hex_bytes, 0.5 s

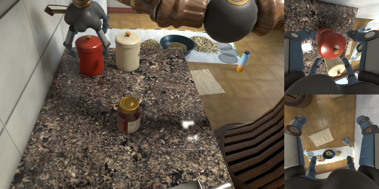R 325 289 1263, -10 100 2, -57 -7 82, 195, tips 0 -110 179, 109 0 179, 0 109 179, -109 0 179. L -179 414 752, -4 94 35, -79 -25 57, 136, tips 0 78 179, 77 0 178, 0 -78 178, -78 0 178. Camera 554, 4 67 74, 100 -6 0

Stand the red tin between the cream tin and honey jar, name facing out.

8008068048008007FF00080080080080080080080080080080080080088678CB1684078D9BA66480076C8007348008008008CD8008CD800800
